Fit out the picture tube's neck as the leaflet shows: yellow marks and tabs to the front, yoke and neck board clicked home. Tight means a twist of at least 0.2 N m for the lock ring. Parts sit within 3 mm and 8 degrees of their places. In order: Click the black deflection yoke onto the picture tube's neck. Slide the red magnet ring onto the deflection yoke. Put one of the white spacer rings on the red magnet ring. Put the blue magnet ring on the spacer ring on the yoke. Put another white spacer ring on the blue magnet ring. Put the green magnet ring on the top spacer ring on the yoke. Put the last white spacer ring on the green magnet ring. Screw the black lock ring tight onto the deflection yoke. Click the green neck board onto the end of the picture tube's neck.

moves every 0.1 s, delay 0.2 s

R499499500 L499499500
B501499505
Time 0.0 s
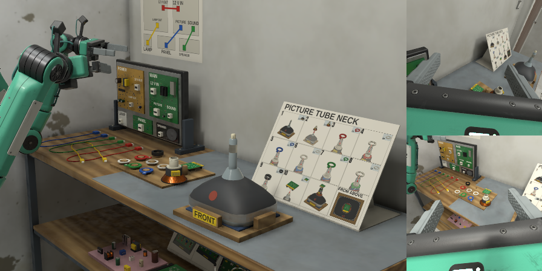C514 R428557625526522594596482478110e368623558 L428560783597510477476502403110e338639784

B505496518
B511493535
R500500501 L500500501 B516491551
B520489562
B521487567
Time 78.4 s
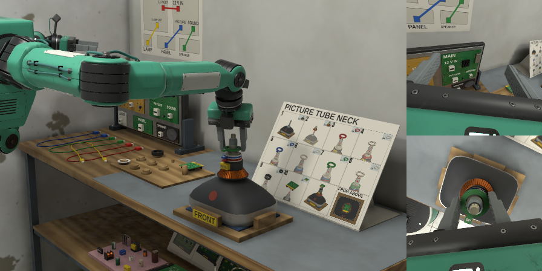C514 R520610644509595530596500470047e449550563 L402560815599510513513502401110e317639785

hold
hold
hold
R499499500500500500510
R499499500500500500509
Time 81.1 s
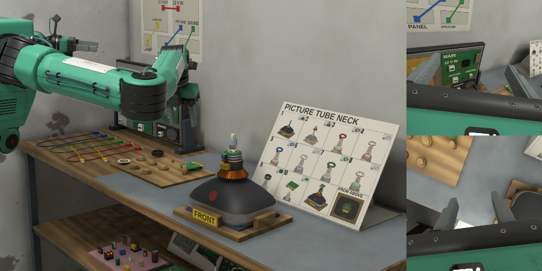C514 R484605694511595530595500468056e466563584 L402560816599510513513502401110e317639785

R466510545
R466510544500501500500e517517552
R466510544
R466510544500501500500
R467511543500502500500
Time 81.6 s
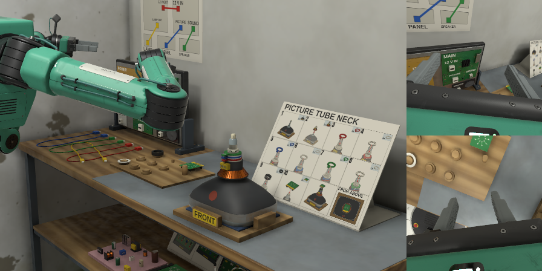C514 R467611717511595530594500466056e476574608 L402560816599510513513502401110e317639785

R466512544
R467514543501501500500
R467516543
R468520541501501500500
R470524539e488517548
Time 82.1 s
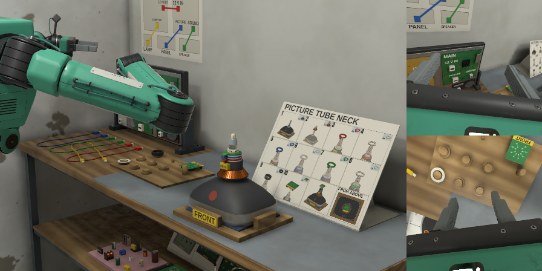C514 R448619743511595529593500464056e478585643 L402560816599510513513502401110e317639785

R472530536e487516542
R474533533
R478537528500501500500
R484536521
R490530513501500500500
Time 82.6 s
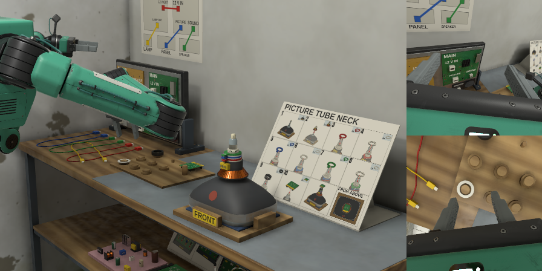C514 R435634760512595529593500463056e473592662 L402560816599510513513502401110e317639785

R494522506
R498511501
hold
R500500499
hold
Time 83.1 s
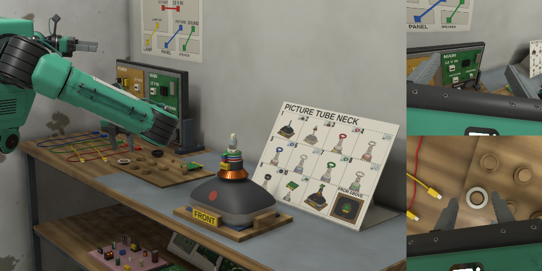C514 R431646766512595529593500462056e467599667 L402560816599510513513502401110e317639785

R500500499
R500506499
R501514499
R501519499
R501519499
R500515499
